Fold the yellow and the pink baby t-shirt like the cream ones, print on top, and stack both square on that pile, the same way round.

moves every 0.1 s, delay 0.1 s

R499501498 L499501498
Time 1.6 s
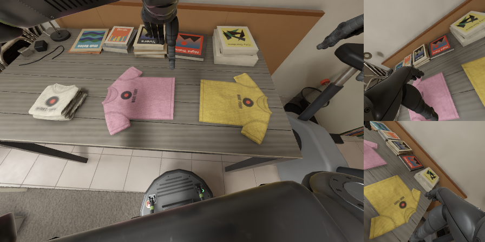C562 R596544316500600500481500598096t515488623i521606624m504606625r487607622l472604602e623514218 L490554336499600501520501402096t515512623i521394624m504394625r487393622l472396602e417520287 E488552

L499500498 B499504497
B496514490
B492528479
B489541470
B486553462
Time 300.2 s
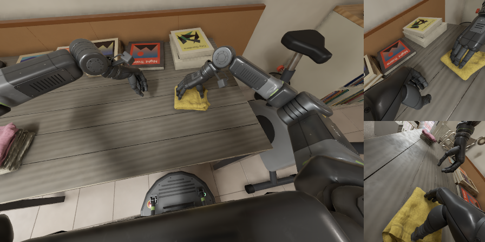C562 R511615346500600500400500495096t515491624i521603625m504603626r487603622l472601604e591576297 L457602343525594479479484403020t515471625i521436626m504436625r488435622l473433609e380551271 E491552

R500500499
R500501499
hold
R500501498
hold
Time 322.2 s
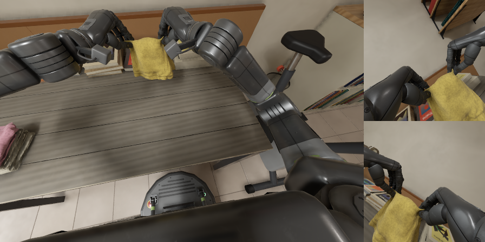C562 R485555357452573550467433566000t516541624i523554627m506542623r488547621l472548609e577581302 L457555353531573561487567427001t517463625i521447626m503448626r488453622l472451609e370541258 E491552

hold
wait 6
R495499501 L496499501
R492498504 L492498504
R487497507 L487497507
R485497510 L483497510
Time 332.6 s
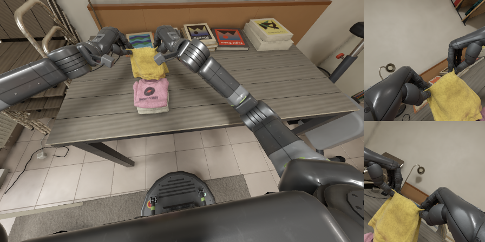C561 R476573376454573551470433568000t516541624i523554627m506542623r488547621l472548609e570593303 L448573372534573560485567427001t517463625i521447627m503448626r488453622l472451609e376555266 E491552

R503504481499500500500 L503505481e494496491
R503504481 L503504481499500501500e494494491
R503503481499500499500 L503502481
R503502484 L503502484
R502501488 L502501488
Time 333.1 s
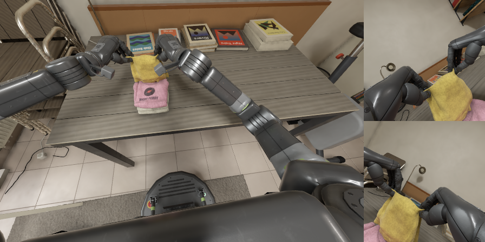C561 R477575368455573550470434569000t516541624i523554627m506542623r488547621l472548609e572595301 L449575365533574559485566426001t517463625i521447626m503448626r488453622l472451609e373555262 E491552

R502501493 L502500493
L501501497499500500500
hold
hold
hold
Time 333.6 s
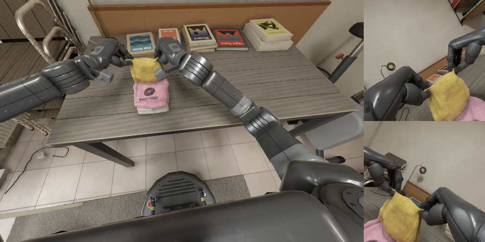C561 R478575365455574550469434569000t516541624i523554627m506542623r488547621l472548609e573595300 L449575362533574558485565426001t517463625i521447626m503448626r488453622l472451609e373555261 E491552

hold
L501500499
R502500500 L502499500
R503500500
L502500499
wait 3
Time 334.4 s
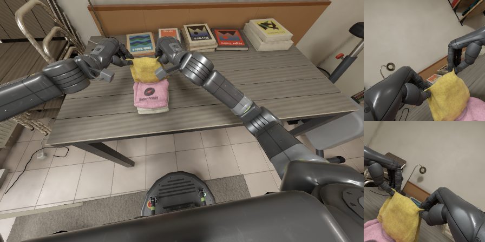C561 R478575365455574550469434569000t516541624i523554627m506542623r488547621l472548609e573595300 L450575362533574558485565426001t517463625i521447626m503448626r488453622l472451609e373555261 E491552

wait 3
R501502496 L501501497
R501503493 L502503494
R502504489499500500500 L502504489
R502505487 L502505486
R502506485499500500500 L502507485499500500500
R502508484499500500500 L502509484
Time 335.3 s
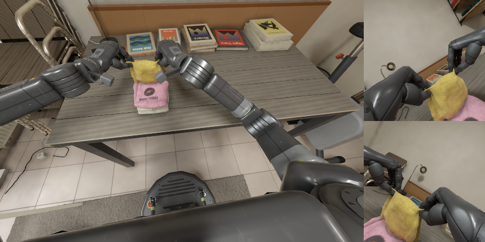C561 R478577361455574550469435569000t516541624i523554627m506542623r488547621l472548609e574598299 L450577357533574558485565426001t517463625i521447626m503448626r488453622l472451609e371557258 E491552

R503509484499500499500 L503509484498500501500
R503510484499500499500 L503510484
R503511484498500499500 L503510485
R502510485 L502511485499501500500
R502511485498500500500 L502511485498501500500
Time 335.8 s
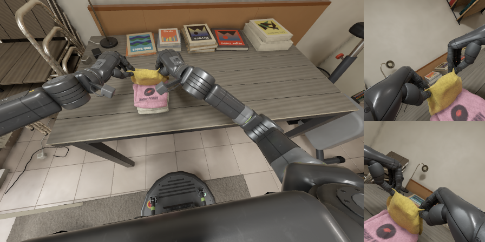C561 R479581353456576548468437571000t516541624i523554627m506542623r488547621l472548609e575601295 L451581350533576557484563424001t517463625i521447626m503448626r488453622l472451609e370559254 E491552

R502512486 L503512485498500500500
R503513486498500499500 L503513486498500501500e498498496
R503514487e505502497 L503513487498500501500
R502514487498500499500e505502497 L502513488498500501500
R502514488498500499500e503503495 L502515488498500500500
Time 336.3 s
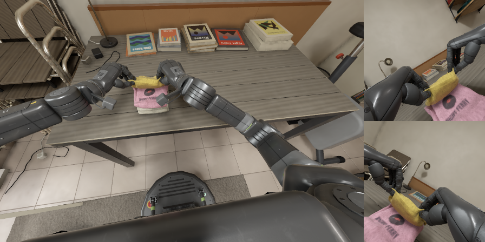C561 R480587346457578546468439573000t516541624i523554627m506542623r488547621l472548609e578604292 L452587343532578554483561422001t517463625i521447626m503448626r488453622l472451609e368560251 E491552

R502515488497499499500e502505495 L502515488497500500500
R502515489497499499500e502505495 L502515489497500501500
R502515490497500499500e502504495 L502515490497500501500
R502514491498500499500 L502515491497500501500
R502515491497500498500 L502515491497500501500
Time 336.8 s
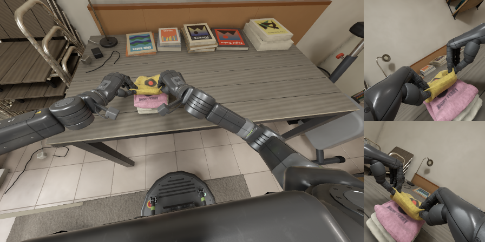C561 R481594341458581542467443575000t516541624i523554627m506542623r488547621l472548609e579607288 L452594338532581550483557419001t517463625i521447626m503448626r488453622l472451609e368562249 E491552

R502514492 L502514492497500501500
R501511495498500499500 L502511494
R501509496498500499500 L501509495498500500500
hold
R501502498
